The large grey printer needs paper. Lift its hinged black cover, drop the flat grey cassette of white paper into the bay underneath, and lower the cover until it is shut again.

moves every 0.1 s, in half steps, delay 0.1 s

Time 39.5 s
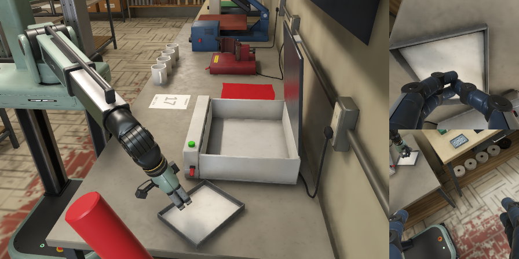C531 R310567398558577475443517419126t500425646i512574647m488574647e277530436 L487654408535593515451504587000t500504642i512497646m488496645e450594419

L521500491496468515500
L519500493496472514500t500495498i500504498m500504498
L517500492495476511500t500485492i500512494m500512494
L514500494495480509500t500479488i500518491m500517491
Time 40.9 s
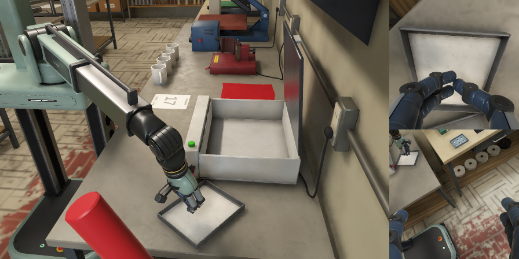C531 R310567398558577475443517419126t500425646i512574647m488574647e277530436 L492655406519597518430500571000t500507643i512495646m488493646e465592414

Lt500576494i500417491m500427495
Lt500575481i500427484m500430485
Lt500548479i500451481m500449479
Lt500525483i500481487m500472483
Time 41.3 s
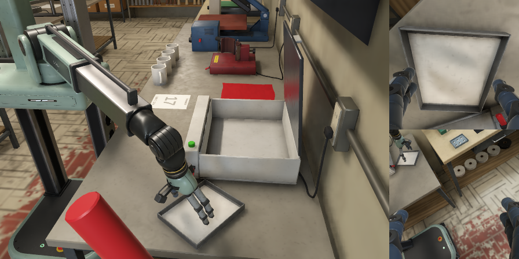C531 R310567398558577475443517419126t500425646i512574647m488574647e277530436 L492655406519597518430500571126t500576644i512423647m488427647e465592414

Lt500511490i500490492
Li500491493m500494494
Lt500503497i500496496m500502501
Lt500498501i500493493m500503501
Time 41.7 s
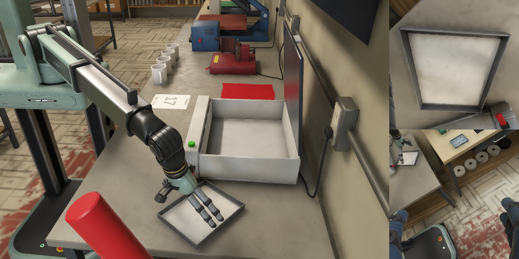C531 R310567398558577475443517419126t500425646i512574647m488574647e277530436 L492655406519597518430500571126t500599628i512406636m488400631e465592414

Lt500499501m500501500
Li500496496m500498499
Lm500497498
hold
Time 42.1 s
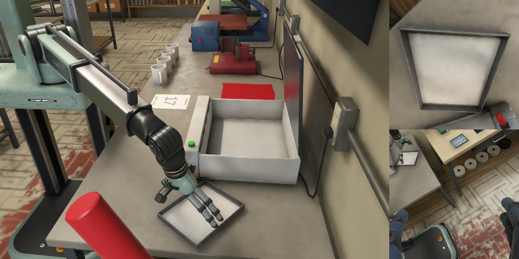C531 R310567398558577475443517419126t500425646i512574647m488574647e277530436 L492655406519597518430500571126t500599628i512401631m488402632e465592414

hold
L511512507
L520526516
L529542523500502500500
L530548525
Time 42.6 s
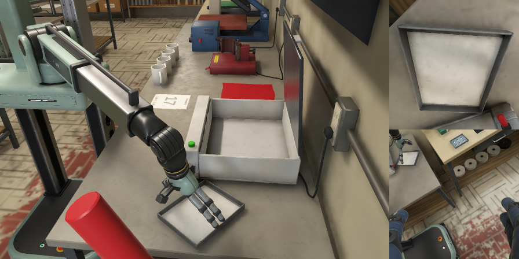C531 R310567398558577475443517419126t500425646i512574647m488574647e277530436 L493656407519597518430500571126t500600628i512400630m488400630e466594415

L527550524
L521546520
L516540517
L511532513
